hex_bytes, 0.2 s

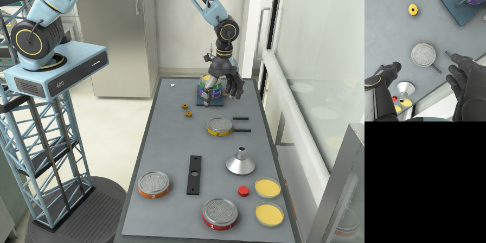R 148 629 1081, -1 100 -1, 80 1 60, 118, tips 0 -72 176, 30 69 178, 0 70 179, -30 69 178. Base. Camera 787, -1 57 82, 100 1 0

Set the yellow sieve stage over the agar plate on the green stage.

7A17BBA567FC8007A23A5800800800800800800800800800800800800800800800
